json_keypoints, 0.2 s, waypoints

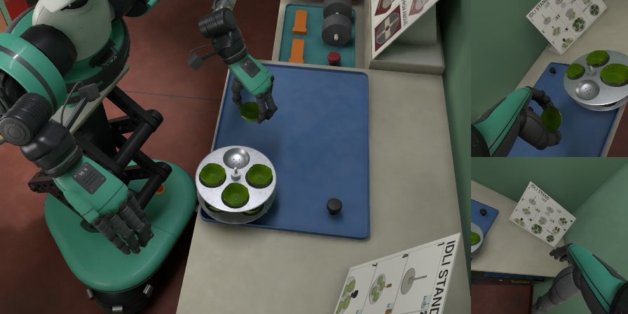R 447 -394 319, 0 0 -100, 99 -10 0, 96, tips 15 -12 123, 21 106 124, 4 106 125, -13 107 122, -28 104 102. L 472 65 135, -1 0 -100, -98 18 1, 49, tips 15 -14 124, 24 -77 125, 6 -79 125, -9 -41 64, -22 -39 58. Base. Camera 827 -714 1073, -28 54 -79, 90 44 -1
{"right": {"points": [447.7, -394.2, 438.9, 389.6, -388.4, 319.1, 505.0, -400.2, 318.7], "thumb": [15.0, -12.0, 123.1], "index": [21.1, 105.7, 124.2], "middle": [4.0, 106.3, 125.3], "ring": [-12.5, 106.7, 121.6], "little": [-28.1, 104.4, 102.2]}, "left": {"points": [473.2, 65.1, 254.6, 438.3, 71.1, 134.9, 506.0, 58.5, 134.3], "thumb": [14.6, -13.9, 124.2], "index": [23.6, -76.9, 124.9], "middle": [6.4, -78.7, 125.0], "ring": [-9.5, -40.7, 64.4], "little": [-21.6, -39.4, 58.3]}, "base": [0.0, 0.0, 0.000]}

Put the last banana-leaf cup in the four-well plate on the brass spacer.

{"right": {"points": [447.6, -394.6, 438.7, 389.5, -388.6, 318.9, 504.9, -400.4, 318.5]}, "left": {"points": [478.9, 15.0, 253.2, 445.6, 15.8, 133.3, 511.8, 12.2, 133.2], "thumb": [14.7, -15.6, 124.1], "index": [23.6, -76.1, 124.8], "middle": [6.4, -78.4, 124.6], "ring": [-9.5, -40.7, 64.3], "little": [-21.2, -38.9, 58.7]}, "base": [-0.1, 0.0, 0.000]}
